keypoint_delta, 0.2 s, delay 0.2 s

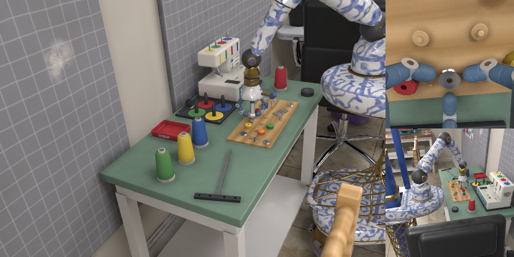R 173 718 1302, 0 100 0, -91 0 -41, 35, tips 0 -26 133, 22 13 133, -22 13 133. Base. Camera 1470, -5 50 87, 100 10 0

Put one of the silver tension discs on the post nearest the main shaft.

R501505501492501496506500502t500507500i496498500m504497500
